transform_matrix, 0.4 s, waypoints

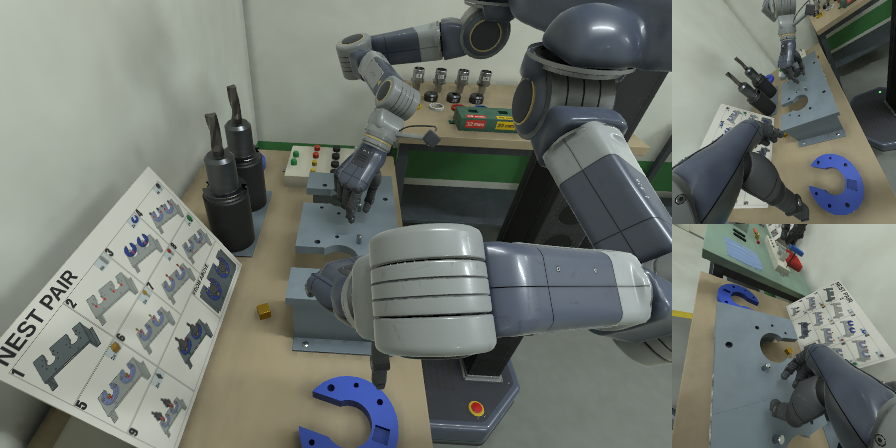R 343 117 175, 0 0 -100, 62 79 0, 19, tips 15 23 124, 15 71 125, 6 43 74, -10 40 66, -22 39 59. L 351 481 284, 0 0 -100, -34 94 0, 96, tips 15 12 123, 21 -106 124, 4 -106 125, -13 -107 122, -28 -104 102. Base. Camera 379 738 656, 1 -77 -64, -100 -5 3
right matrix: -0.787 0.617 0.005 0.343 0.617 0.787 0.000 0.117 -0.004 0.003 -1.000 0.175; gripper: 0.019; thumb: 0.015 0.023 0.124; index: 0.015 0.071 0.125; middle: 0.006 0.043 0.074; ring: -0.010 0.040 0.066; little: -0.022 0.039 0.059
left matrix: -0.939 -0.344 -0.002 0.351 -0.344 0.939 -0.005 0.481 0.004 -0.004 -1.000 0.284; gripper: 0.096; thumb: 0.015 0.012 0.123; index: 0.021 -0.106 0.124; middle: 0.004 -0.106 0.125; ring: -0.013 -0.107 0.122; little: -0.028 -0.104 0.102
base: 0.000 0.000 0.000

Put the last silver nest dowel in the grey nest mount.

right matrix: -0.833 0.553 0.004 0.343 0.553 0.833 0.000 -0.033 -0.003 0.002 -1.000 0.175; index: 0.015 0.072 0.125; little: -0.021 0.040 0.059
left matrix: -0.939 -0.344 -0.002 0.351 -0.344 0.939 -0.003 0.481 0.003 -0.002 -1.000 0.285
